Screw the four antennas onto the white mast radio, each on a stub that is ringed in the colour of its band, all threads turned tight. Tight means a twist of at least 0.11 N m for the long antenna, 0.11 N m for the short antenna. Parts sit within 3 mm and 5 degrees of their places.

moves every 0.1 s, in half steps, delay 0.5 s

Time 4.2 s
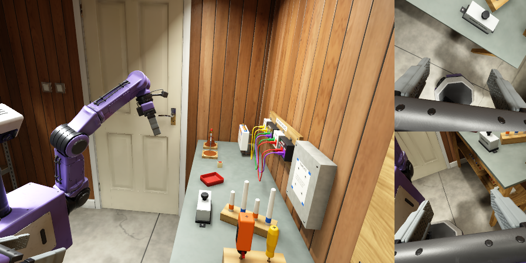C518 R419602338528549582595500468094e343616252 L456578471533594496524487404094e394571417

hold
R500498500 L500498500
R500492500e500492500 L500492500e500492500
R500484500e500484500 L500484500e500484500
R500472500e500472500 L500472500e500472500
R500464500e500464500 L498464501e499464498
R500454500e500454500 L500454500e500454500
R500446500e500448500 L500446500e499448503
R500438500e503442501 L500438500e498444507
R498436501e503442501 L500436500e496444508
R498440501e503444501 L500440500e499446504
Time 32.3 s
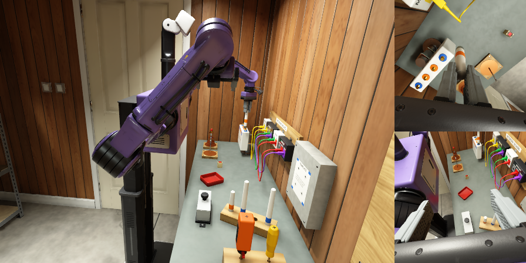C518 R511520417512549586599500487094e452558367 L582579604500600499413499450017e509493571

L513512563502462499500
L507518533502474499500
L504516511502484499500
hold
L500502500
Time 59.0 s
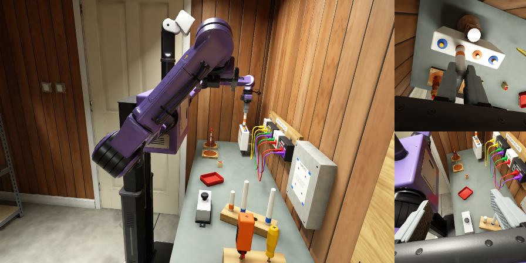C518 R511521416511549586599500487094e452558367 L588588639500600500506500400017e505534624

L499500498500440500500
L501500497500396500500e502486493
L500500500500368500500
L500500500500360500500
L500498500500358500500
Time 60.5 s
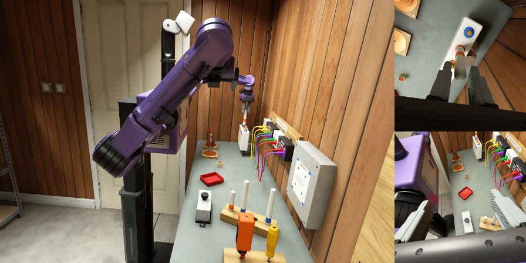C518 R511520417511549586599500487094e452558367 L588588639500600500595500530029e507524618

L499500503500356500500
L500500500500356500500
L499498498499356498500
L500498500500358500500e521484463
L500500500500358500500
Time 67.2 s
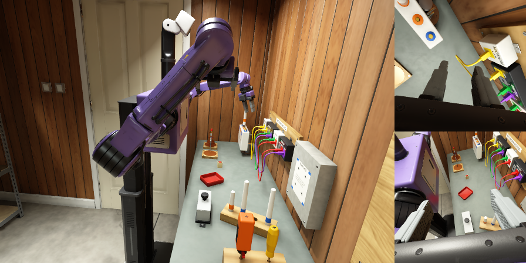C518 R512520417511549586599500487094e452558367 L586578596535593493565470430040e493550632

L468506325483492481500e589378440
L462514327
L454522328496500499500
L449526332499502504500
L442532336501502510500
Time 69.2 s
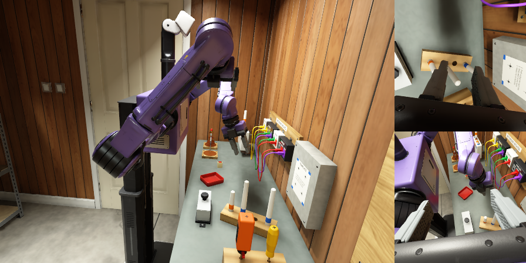C518 R511520417511549586599500487094e452558367 L549594463540591493583461460040e532515542

hold
hold
hold
hold
L505516502
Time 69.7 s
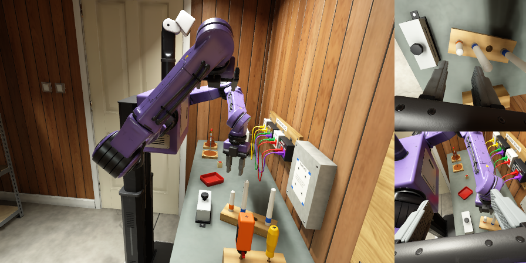C518 R512521416511549586599500487094e452558367 L539610446503600500588497453040e536535527

L510534503499500498500
L510566503
L504588501e506548485
L502598499e504552488
L500590500e503552484
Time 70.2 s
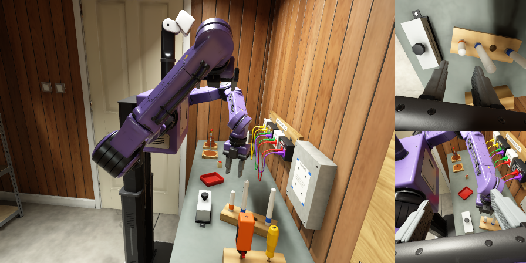C518 R511521417511549586599500487094e452558367 L538611445499600500587501452040e537536527

L500570500e501538489
L499550503e502532493
L499530503e501518496
hold
L500504500
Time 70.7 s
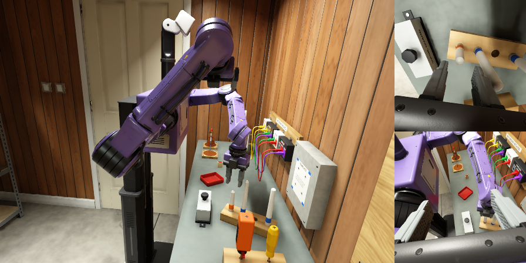C518 R511521417511549586599500487094e452558367 L540625446500600500588500452040e538543526

L500498500500500500460
hold
hold
hold
L500500500
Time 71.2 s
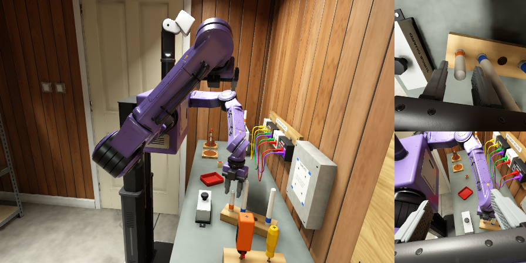C518 R511521417511549586599500487094e452558367 L540635446500600500587500452040e538549524

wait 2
L500484500500492500500
L500462500500482500500
L500428500500464500500
L501398502500448500500e492430513
L501370510500430500500e488412521
L505352520500416500500e481398532
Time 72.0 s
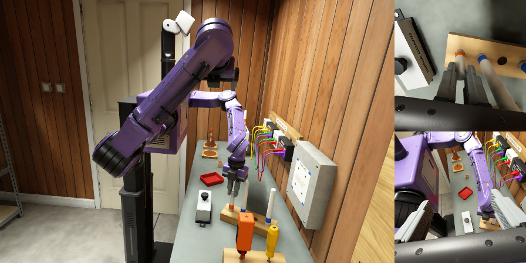C518 R511520417511549586599500487094e452558367 L540635446500600500587500452017e538549524

L508348535501406502500e477390544
L512354553501400502500e470386555
L517370574501398502500e469392570
L521388592501396502500e465398584
L528410613501396502500e466410598
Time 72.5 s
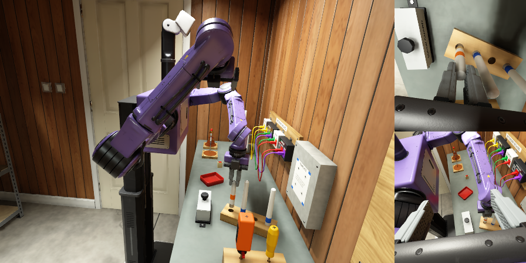C518 R512521417511549586599500487094e452558367 L540623446501600500596499472017e536538526

L533428628501396502500e463420608
L537450644501398502500e459432615
L540468653501402502500e456444619
L541484662501408502500e454456619
L541492663503412501500e453468615
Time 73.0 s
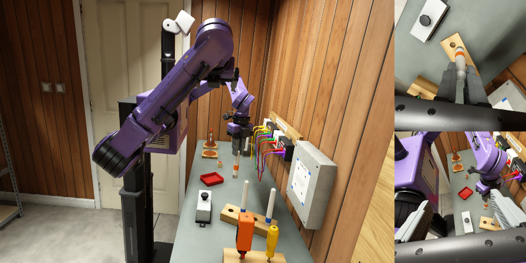C518 R511521416511549586599500487094e452558367 L543591457501600500589500546017e531515538

L541498663503414501500e450476608
L541500663503414501500e446484601
L541502663502416499500e444490595
L541502663502416499500e444494589
L541502663502416499500e443498581
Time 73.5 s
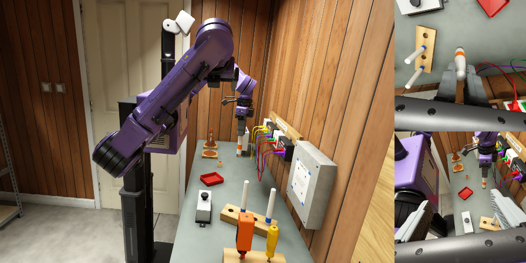C518 R511520417511549586599500487094e452558367 L550581486500600499536501593017e522501562

L542502665501414502500e444502570
L542502665501414502500e447506561
L542502665501416502500e452506550
L541502663503416501500e457506542
L541502663503416501500e466508537
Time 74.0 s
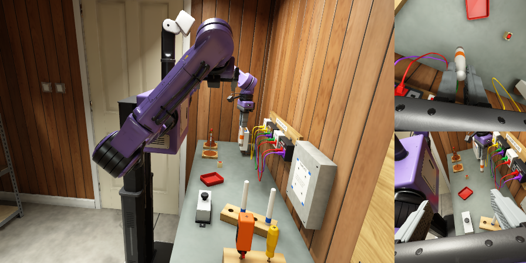C518 R512520417511549586599500487094e452558367 L559580520501600499475501597017e511498584

L542500665503414501500e478528554
L542500665502414499500e487552574
L542502667502414499500e493564578
L542504667503416501500e499552558
L541504668503416501500e506532530
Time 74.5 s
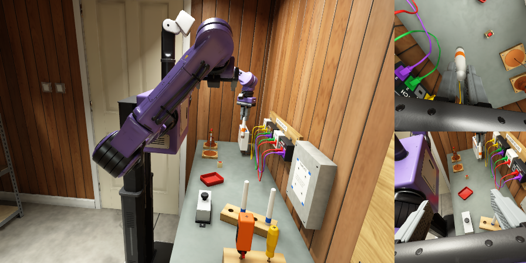C518 R512520417511549586599500487094e452558367 L568580554500600499424501565017e501499597

L541504663503416501500e514518510
L540502660503418501500e523514500
L537502652503422501500e533514497
L530504629503434501500e535514497
L524508602504446499500e530514496
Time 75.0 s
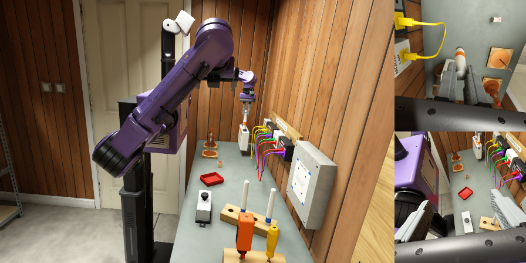C518 R511520417511549586599500487094e452558367 L576580587500600499400500509017e497508611

L514516567504460499500
L508520535502472499500
L503516514502484499500
L501508504
hold
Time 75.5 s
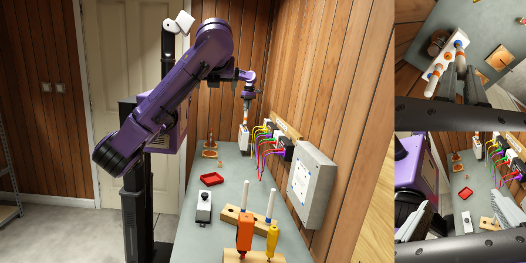C518 R511520416512549586599500487094e452558367 L584580616500600499409499458017e502512612

hold
hold
L500504500
L499508498
L499512498
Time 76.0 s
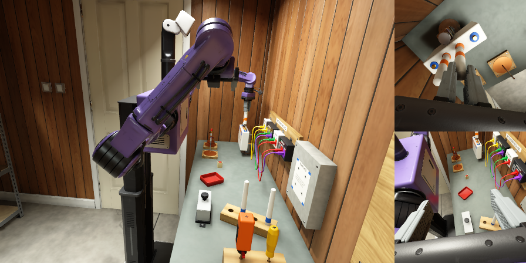C518 R512520417511549586599500487094e452558367 L587583627500600500423500437017e505513611

L498514501
L498514501
L500514500
L500514500
L500512500
